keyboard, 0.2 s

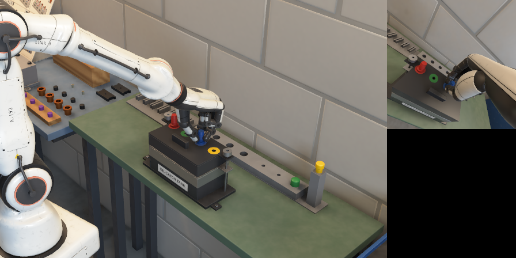R 37 900 1360, 12 99 5, 73 -12 67, 1, tips 25 56 175, 34 79 178, 8 78 177, -14 61 79, -31 60 72. Base. Camera 1059, 1 54 84, 100 -2 0

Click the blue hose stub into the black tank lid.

> f2 s1 x1
